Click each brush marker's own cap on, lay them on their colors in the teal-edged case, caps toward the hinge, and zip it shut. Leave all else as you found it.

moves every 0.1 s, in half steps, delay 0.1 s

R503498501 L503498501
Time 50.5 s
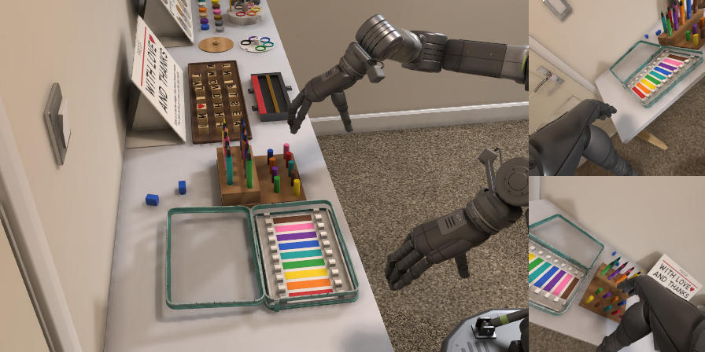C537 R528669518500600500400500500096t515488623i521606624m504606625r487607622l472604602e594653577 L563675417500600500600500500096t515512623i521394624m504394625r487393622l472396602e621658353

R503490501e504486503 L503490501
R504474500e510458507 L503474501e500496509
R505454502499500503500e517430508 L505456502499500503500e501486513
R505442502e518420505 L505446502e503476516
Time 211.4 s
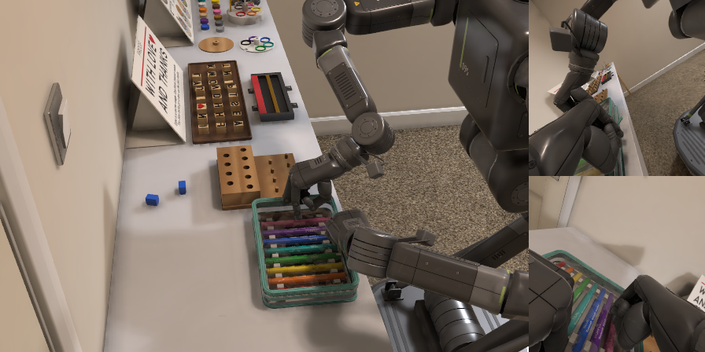C537 R515696479478597488403477490000t521544580i517548624m506544575r490540567l478539560e530626559 L541703461503594534518533407000t521456580i517451625m506456574r490460566l478461560e610661391

R549470515501500493500i500499500 L473444442500496500500
R559490519501500493500i500501501 L437466450500492500500
R562498515501500493500 L411486462499488498500
R564502501501500493500e504522480 L404500479499490498500
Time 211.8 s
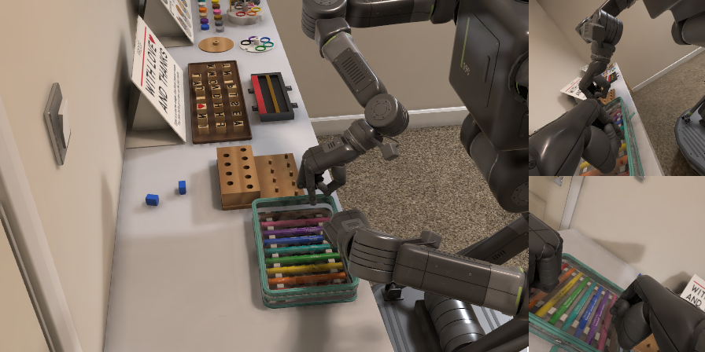C537 R524689482482598488402481490000t521544580i517548624m506544575r490540567l478539560e530622561 L536692448502594534520533408000t521456580i517453624m506456574r490460566l478461560e609656388

R563504475501500493500e510546464 L414510505500494500500
R559506450e518570449 L433516522498496501500
R547506431e528578436 L462522522498498501500
R538508425e536576435 L485528511
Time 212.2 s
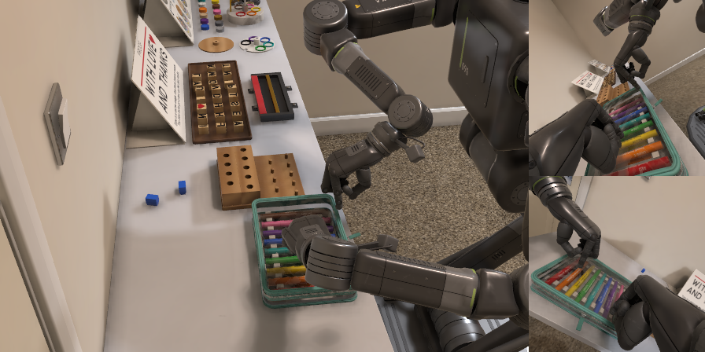C537 R536690477486598489402485489000t521544580i518547624m506544575r490540567l478539560e532630554 L518694448501594534526533409000t521456580i517453624m506456574r490460566l478461560e595661395

R530506428e538568440 L498532505
R523504445e533546452 L502528504
R513502472 L504520503
hold
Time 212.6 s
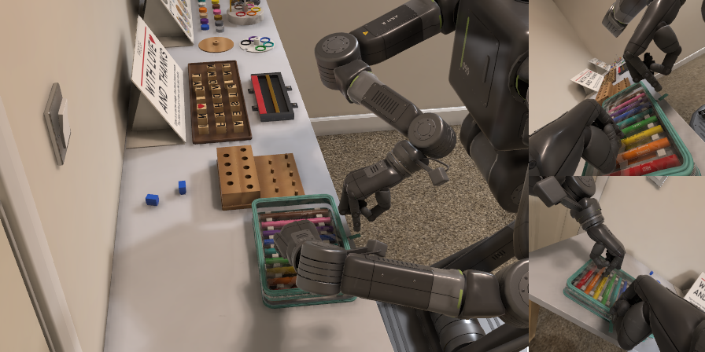C537 R543691463486599490402485489000t521544580i518547624m506544575r490540567l478539560e539643542 L516698449500594535526534409000t521456580i517453624m506456574r490460566l478461560e593663397

R496500502499500498500 L502520504i500498501
hold
hold
hold
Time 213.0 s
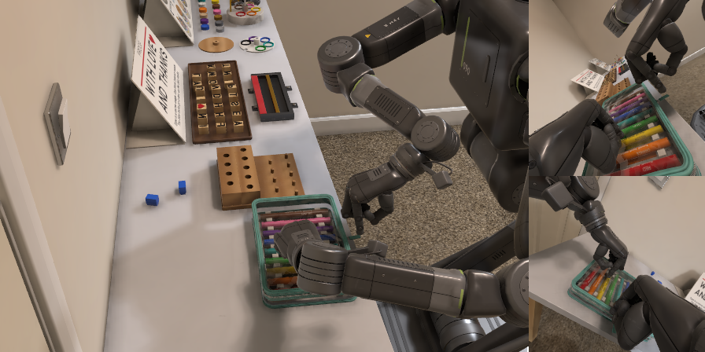C537 R543691462487599489402486490000t521544580i518547624m506544575r490540567l478539560e539644541 L516698449500594535526534409000t521456580i518453624m506456574r490460566l478461560e594664397

Li499497501
hold
hold
R496520500e508522503
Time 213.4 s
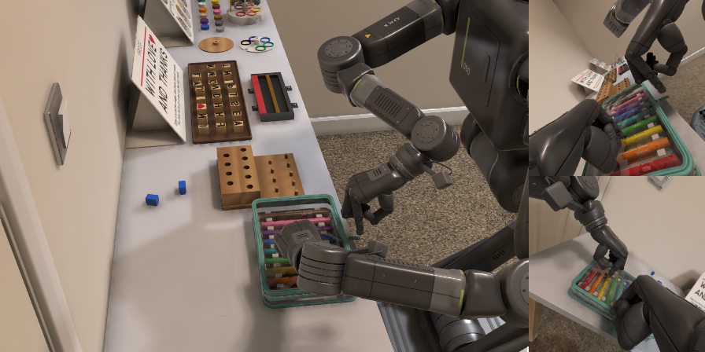C537 R543691462487599489402486490000t521544580i518547624m506544575r490540567l478539560e539644541 L516698449500594535526534409000t521456580i517453624m506456574r490460566l478461560e594664397

R492538502e515544508
R492548502e520556510 Li499497501
R494546501e520552510
R496542500e517538508
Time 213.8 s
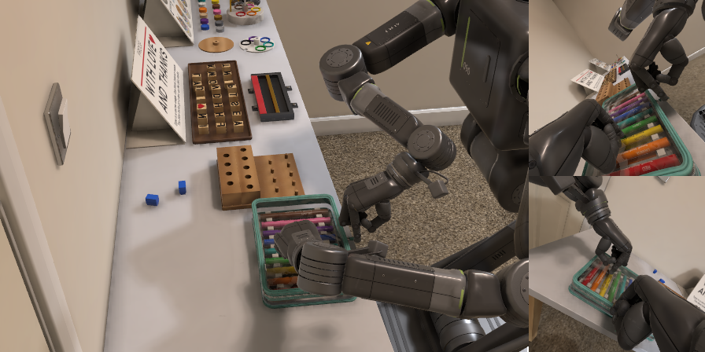C537 R542698462487599489402486490000t521544580i518547624m506544575r490540567l478539560e542651543 L516698449500594535526534409000t521456580i517453624m506456574r490460566l478461560e594664397

R495538503e510524507
R492524515 Li499496501
R491508528
R491498537
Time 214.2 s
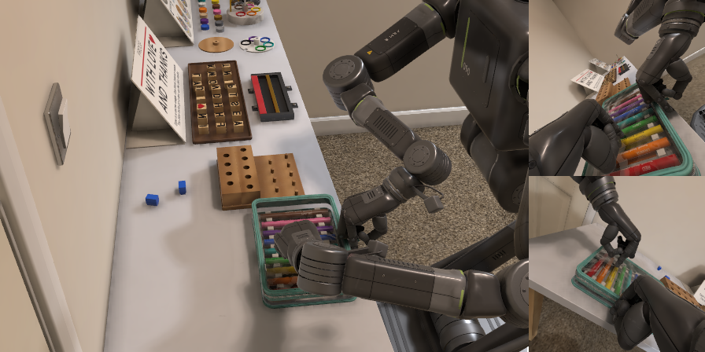C537 R542705463487599489402486489000t521544580i518547624m506544575r490540567l478539560e544657545 L516698449500594535526534409000t521456580i517453624m506456574r490460566l478461560e594664397

R493498541 Li499495502
R497500550
R497500559
R497500565e479478550 Li499496501
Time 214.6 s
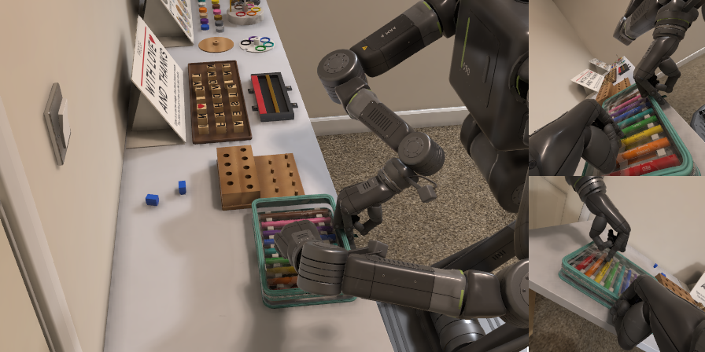C537 R540705469487598489402485489000t521544580i518546624m506544575r490540567l478539560e541656552 L516698449500594535526534409000t521456580i517453624m506456574r490460566l478461560e594664397

R493500565i499502501e469454543 Li499497501
R491500566e468440539
R491500566e470440539 Li499497501
R491498566e479454545 Li499495501
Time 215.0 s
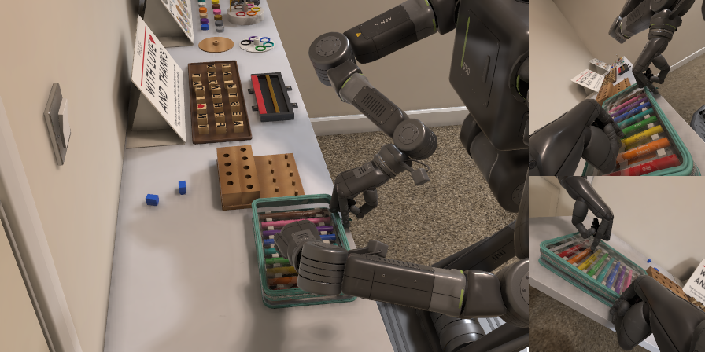C537 R540705484486598489402485489000t521544580i517547624m506544575r490540567l478539560e536649562 L516698449500594535526534409000t521456580i517453624m506456574r490460566l478461560e594664397

R490498564
R489498556 Li499497501
R486498546 Li499496501
R481498535 Li499497501
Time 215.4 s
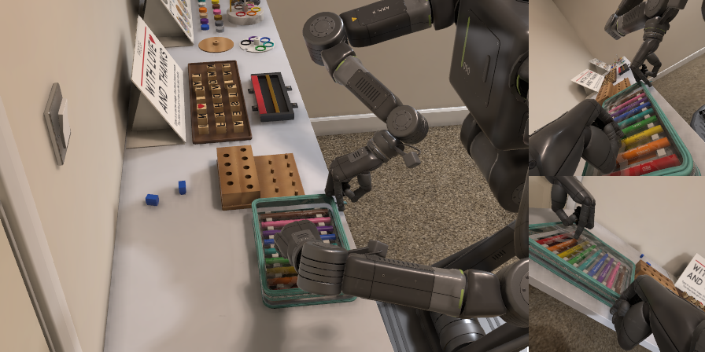C537 R539705496487598489402485490000t521544580i517547624m506544575r490540567l478539560e533642572 L516698449500594535525534409000t521456580i517452624m506456574r490460566l478461560e594664397

R477498531 Li499496501
R472496524 Li499495502
R466496518
R461498512i499502501 Li499496501
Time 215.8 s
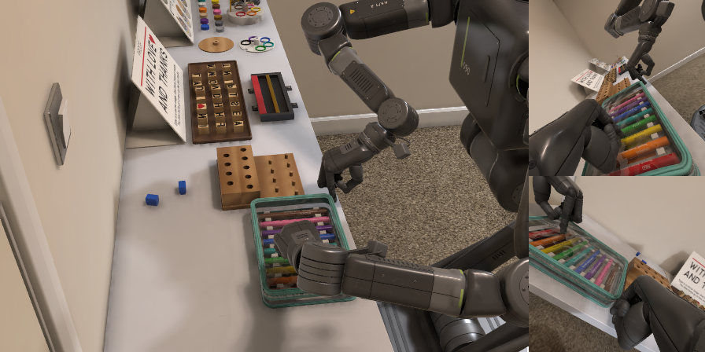C537 R535705503487599489402486489000t521544580i517547624m506544575r490540567l478539560e532639579 L516698449500594535526534409000t521456580i517452624m506456574r490460566l478461560e594664397

R458498504
R448498498
R438498496
R433498494i499503501 Li500499501
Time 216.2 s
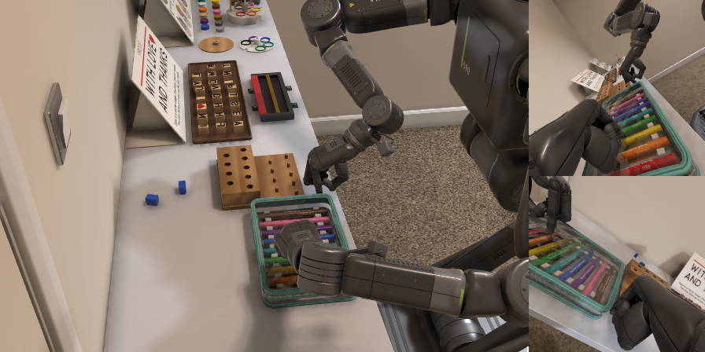C537 R528704504487599489402486490000t521544580i517547624m506544575r490540567l478539560e532636583 L516698449500594535525534409000t521456580i517451625m506456574r490460566l478461560e594664397

R433498494
R433498494i499504501
R434498496 Li499497501
R438498496 Li499496501
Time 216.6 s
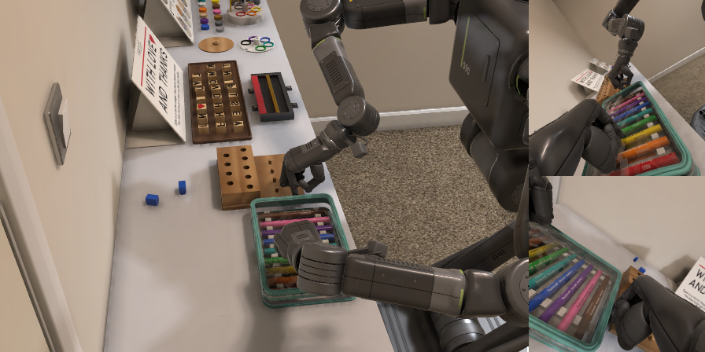C537 R515704502487599489402486489000t521544580i517547624m506544575r490540567l478539560e532633584 L516698449500594535526534409000t521456580i517452625m506456574r490460566l478461560e594664397

R443498496
R452500496
R461500496i499505502 Li499495501
R477500498 Li499496501
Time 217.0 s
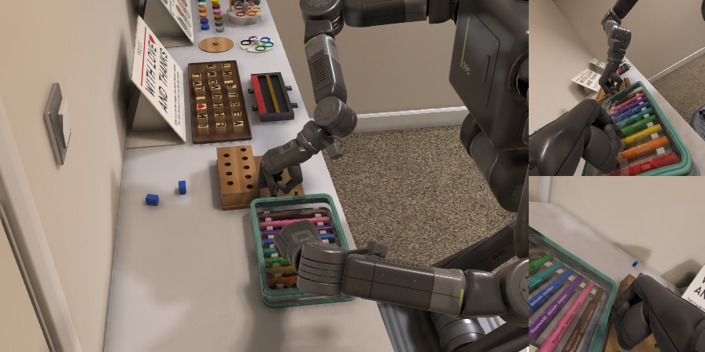C537 R502704501487599489402486490000t521544580i517546624m506544575r490540567l478539560e531631583 L516698449500594535525534409000t521456580i517452624m506456574r490460566l478461560e594664397

R489498501i499505502
hold
hold
Ri499507502
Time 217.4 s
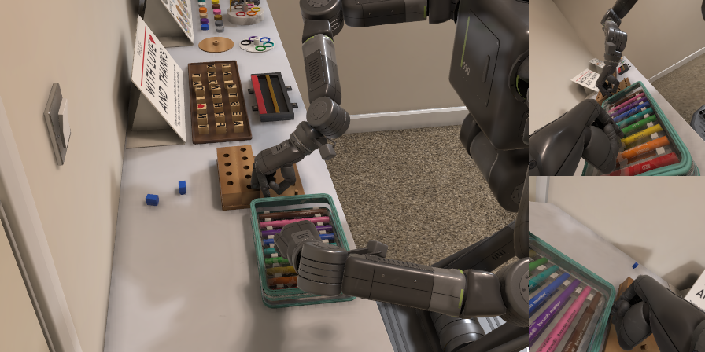C537 R499704501487599489402486489000t521544580i517546624m506544575r490540567l478539560e531631583 L516698449500594535526534409000t521456580i517452624m506456574r490460566l478461560e594664397

R504498503 Li499495501
R518492505i498508502
R530478508 L504512503
R528446509i500502501 L504490503
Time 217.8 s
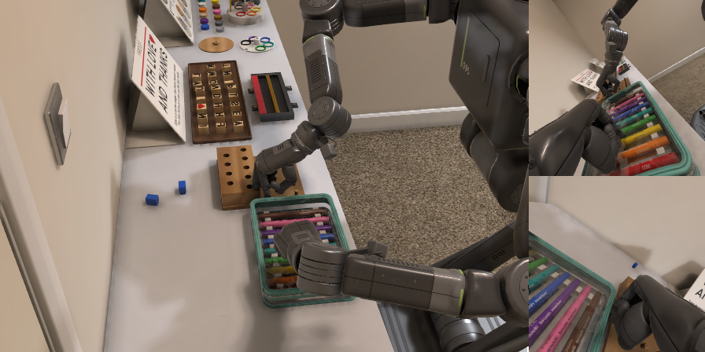C537 R500703501487599489402486489000t521544580i517549625m506544575r490540567l478539560e531631583 L516698449500594535525534409000t521456580i517452624m506456574r490460566l478461560e594664397

R523420516i500499500 L505464497
R528406536 L514434482
R542408557i500498499 L525422464i500499500
R550414569 L534426451500498500500i500501500e532454461
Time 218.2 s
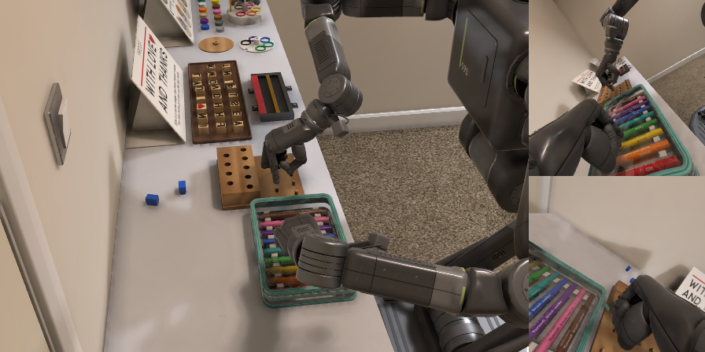C537 R505690505487599489402486490000t521544580i517549625m506544575r490540567l478539560e531623589 L516692447501594534526533409000t521456580i517452625m506456574r490460566l478461560e594661395

R551424571 L538434445e537450461
R545436563i500502501 L537438438500500500500
R534450548i500502501 L536442441
R519474526 L530452451
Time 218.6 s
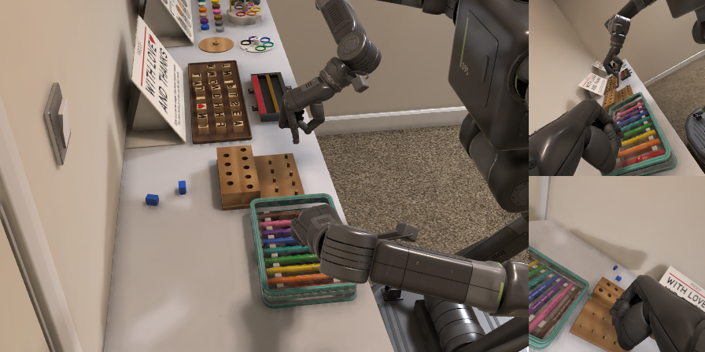C537 R515674518486598489402485490000t521544580i518546624m506544575r490540567l478539560e536613603 L524678436500594534526533409000t521456580i517453624m506456574r490460566l478461560e602651387

L523464465
R502500504 L512480483
L505492496
hold
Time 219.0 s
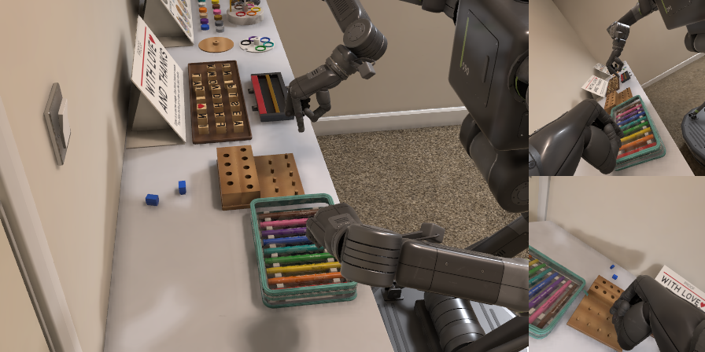C537 R518670521487599489402486490000t521544580i518548624m506544575r490540567l478539560e537611606 L528671428500594534526533409000t521456580i517453624m506456574r490460566l478461560e606645383

hold
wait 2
L504498503
hold
hold
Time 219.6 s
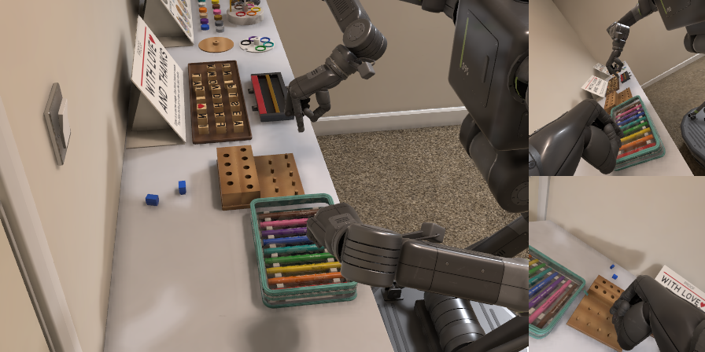C537 R517670521487599489402486490000t521544580i518548624m506544575r490540567l478539560e537611606 L529671428500594534526533409000t521456580i517453624m506456574r490460566l478461560e606645383

hold
Lt500500501i500498501
Lt500499509i499488503m500500506r500501502
Lt498511532i499471504m499496524r500503516l501503509
Lt495537542i501452501m498472544r498483544l500497532
Lt495553530i503454497m498448541r498450552l496468547
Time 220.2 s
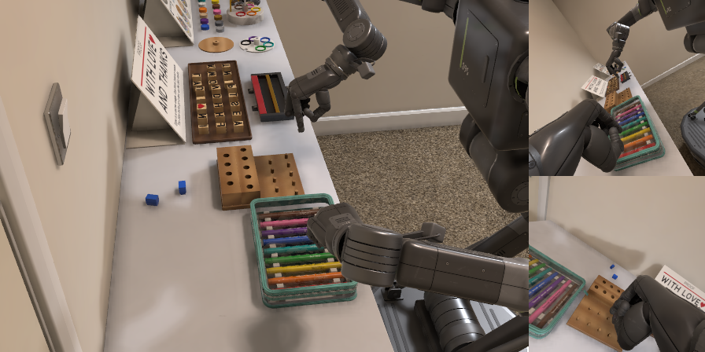C537 R517671521487599489402486490000t521544580i518548624m506544575r490540567l478539560e537611606 L529671428500594534526533409000t520460603i516434628m505455592r490463578l478464566e607645383

Lt497544510i505470495m499450523r498435534l496434530
Lt499522500i503487497m500470506r499451509l496445510
Lt500507499m500486500r500478498l496468494
Lt500503499m500491500r500493498
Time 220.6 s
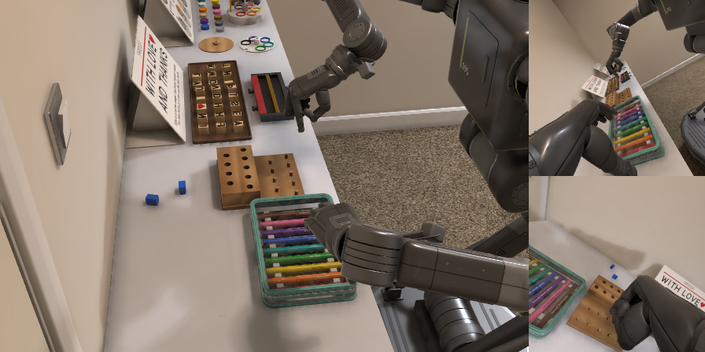C537 R517671521487599489402486490000t521544580i518548624m506544575r490540567l478539560e537611606 L529671428500594534526533409096t515510623i521396625m504401626r487397623l473403606e607645383

Ll499495497
Ri499501500
Rt499500510i499511503m500500505r500500501
Rt498491531i499525505m499506525r500499515l500498507 Ll500501501
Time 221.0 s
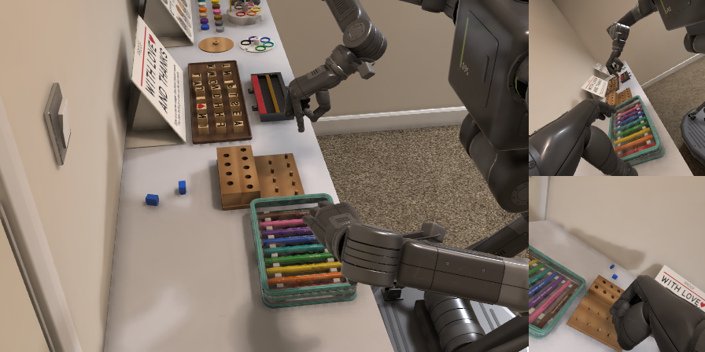C537 R517671521487599489402486490000t521544581i517547624m506543575r490540567l478539560e537611606 L529671428500594534526533409096t516512623i521394624m504393626r487393621l472396602e607645383

Rt495466542i500546502m498531544r498514542l500502529
Rt495448530i503547497m498557541r498544552l496529546 Ll500500501
R501498502i502530496m499554522r498558536l492560535
Rt499477500i502513497m500532505r500549512l495560511 Ll500499499
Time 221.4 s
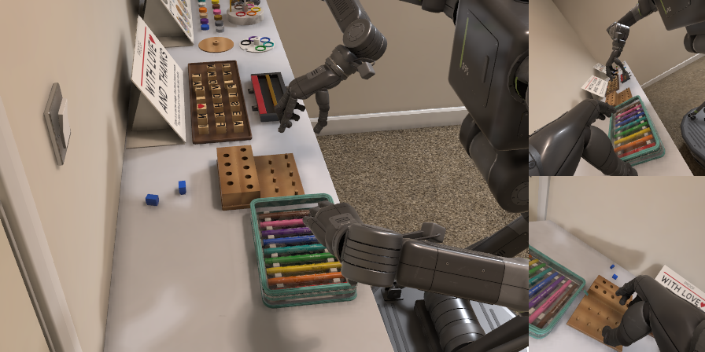C537 R517671521487599489402486490054t516513624i517591628m504573621r488555611l476542593e537611606 L529671428500594534526533409096t516512623i521394624m504393626r487393621l472397603e607645383

Rt500491498i503505498m500512499r500526499l500532496
Rt500495499m500503500r500512498l501511495
Rm500501500l501505497
hold
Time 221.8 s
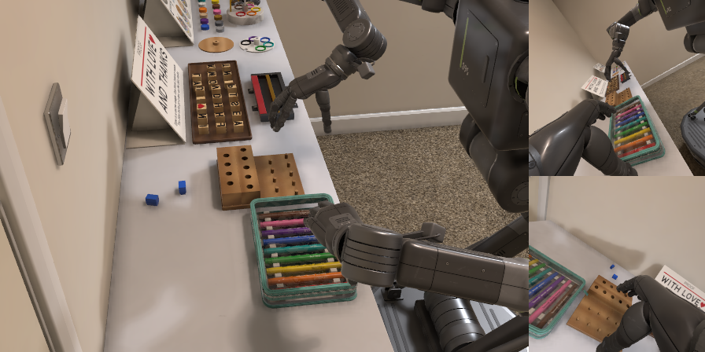C537 R517670521487599489402486490096t515489623i521602625m504606625r488605622l472600605e537611606 L529671428500594534526533409096t515512623i521394624m504393626r487393621l472399604e607645383

hold
hold
hold
hold
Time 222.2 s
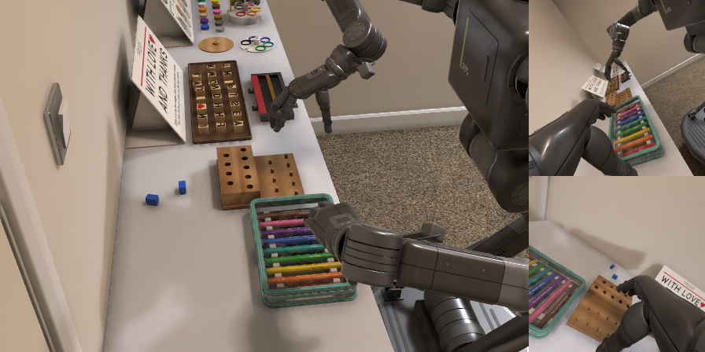C537 R517670521487599489402486490096t515487623i521602626m504606625r488607622l473602604e537611606 L529671428500594534526533409096t515512623i521394624m504393626r487393621l472399604e607645383

hold
hold
hold
hold
